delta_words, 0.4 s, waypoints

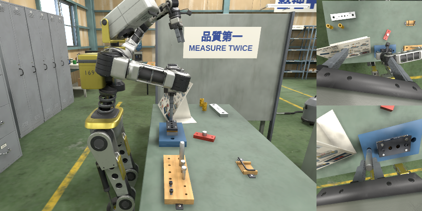R 77 354 1134, 0 100 0, -1 0 -100, 19. L 136 -10 1255, 28 96 -8, -28 0 -96, 110. Base. Camera 509, 0 30 95, 100 0 0

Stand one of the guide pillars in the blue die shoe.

R left 1 down 8 close 19 L right 0 B500500500
